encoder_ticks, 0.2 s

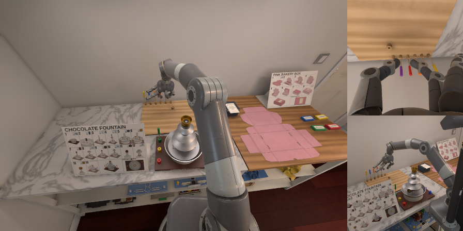R joints -13 45 11 64 -25 60 -88, 796 261 196, 32 13 -94, -12 99 10, 26, tips 0 -25 176, 30 122 159, 0 23 178, -30 122 160. Torso joints 771. Base. Camera 21 160 782, 70 3 -71, 4 -100 0
1902,2562,2177,2774,1764,2736,1044,26,0,-25,176,30,122,159,0,23,178,-30,122,160,771,0,0,2048

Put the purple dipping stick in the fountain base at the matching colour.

1979,2566,2251,2813,1800,2591,916,26,0,-25,176,30,126,156,0,24,178,-30,125,157,771,0,0,2048
